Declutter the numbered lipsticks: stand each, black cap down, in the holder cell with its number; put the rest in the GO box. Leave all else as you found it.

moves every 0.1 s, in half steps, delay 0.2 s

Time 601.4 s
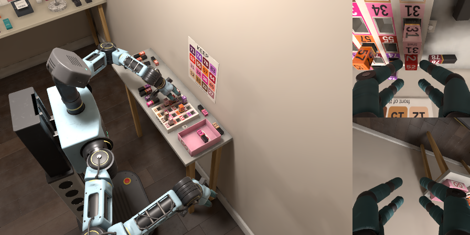C551 R516757371528588538420500560027t519478631i519521631m481521631r481479631e433723316 L486782520545585528446500584026t519521631i519479631m481480631r481520631e403738553

L463436598497450498500e462466520
L453466626496436495500
L446494640497428493500
L445512645497424493500
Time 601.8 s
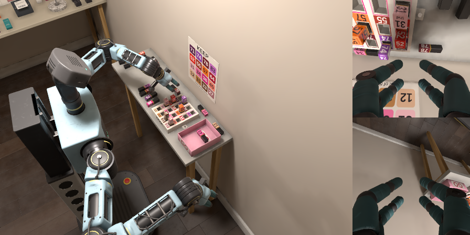C551 R516757371528588538420500560027t519478631i519521631m481521631r481479631e433723316 L484769528541585533435501576026t519521631i519479631m481479631r481520631e400734555

L442518645499424494500
L444520644499424494500
L442522645500424493500
L442522645502422494500
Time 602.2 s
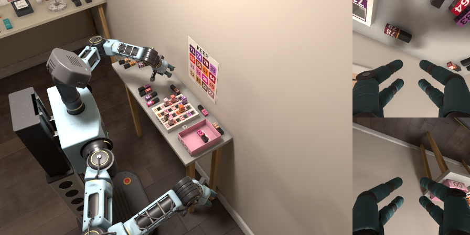C551 R515757371528588538420500560027t519478631i519521631m481521631r481479631e433723316 L475770552527585546410506542026t519521631i519479631m481479631r481521631e391732558

L442522645503422492500e486496502
L441522644502422494500
L443528641505424493500
L445540635505426493500
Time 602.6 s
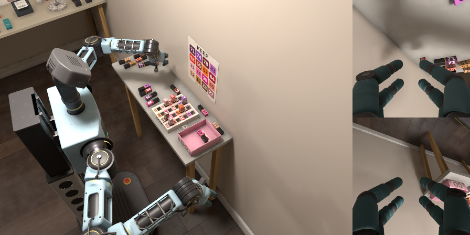C551 R515757371528588538420500560027t519478631i519521631m481521631r481479631e433723316 L465773577507584554400509498026t519521631i519479631m481479631r481521631e385733559

L456556608505440496500
L473568567504462498500
L487560530
L495538507
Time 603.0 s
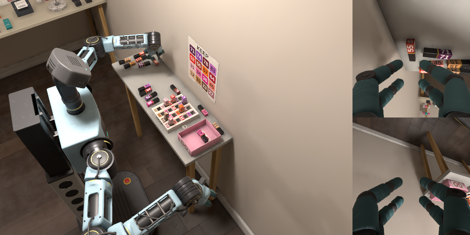C551 R515757371528588538420500560027t519478631i519521631m481521631r481479631e433723316 L456778598488584554409512461026t519521631i519479631m481479631r481521631e387734559

hold
hold
hold
hold
